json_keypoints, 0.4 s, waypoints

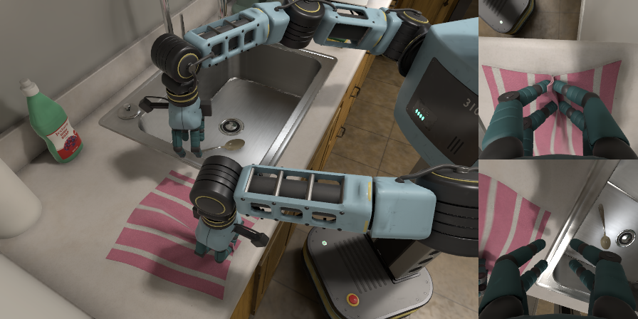R 622 -165 251, 0 0 -100, -31 -95 0, 34, tips 19 -26 131, 19 25 132, -19 25 131, -19 -25 131. L 617 63 184, 3 -4 -100, 69 73 0, 0, tips 18 -1 128, 19 -17 129, -19 -7 129, -19 7 129. Camera 652 325 775, -18 -61 -77, -96 29 0
{"right": {"points": [621.5, -165.0, 371.4, 630.3, -138.7, 251.5, 613.4, -190.4, 251.3], "thumb": [18.6, -25.8, 131.0], "index": [18.6, 24.8, 131.6], "middle": [-18.6, 25.0, 131.5], "ring": [-18.6, -24.8, 131.2]}, "left": {"points": [613.6, 66.8, 304.1, 624.3, 69.9, 184.2, 610.5, 55.3, 184.3], "thumb": [18.4, -1.2, 128.2], "index": [18.6, -16.7, 128.7], "middle": [-18.6, -7.4, 129.0], "ring": [-18.6, 7.3, 128.9]}}

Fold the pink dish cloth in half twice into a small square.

{"right": {"points": [619.9, -152.5, 369.4, 631.5, -120.7, 249.7, 611.4, -183.1, 249.1], "thumb": [18.6, -31.0, 130.9], "index": [18.6, 30.9, 131.4], "middle": [-18.6, 31.0, 131.3], "ring": [-18.6, -30.2, 131.0]}, "left": {"points": [572.2, 68.7, 324.1, 583.1, 71.7, 204.2, 569.3, 57.1, 204.3], "thumb": [18.5, -21.5, 113.4], "index": [18.6, 17.2, 108.7], "middle": [-18.6, 25.5, 105.0], "ring": [-18.6, -25.2, 105.0]}}
